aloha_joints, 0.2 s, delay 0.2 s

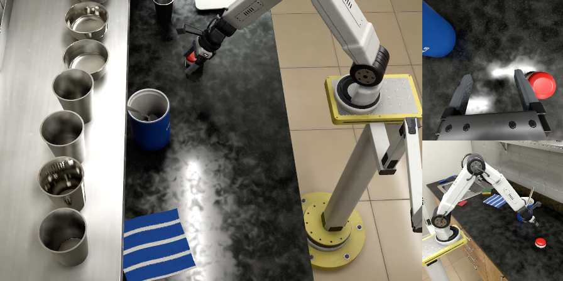R joints 27 35 111 -94 -18 -110, 595 -179 138, 59 5 -81, 5 -100 -2, 62. Camera 639 956 1476, -6 -53 -84, -100 6 4
[0.467, 0.618, 1.944, -1.639, -0.315, -1.917, 0.91]

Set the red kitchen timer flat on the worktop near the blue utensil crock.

[0.613, 0.717, 1.940, -1.264, -0.287, -2.278, 0.98]
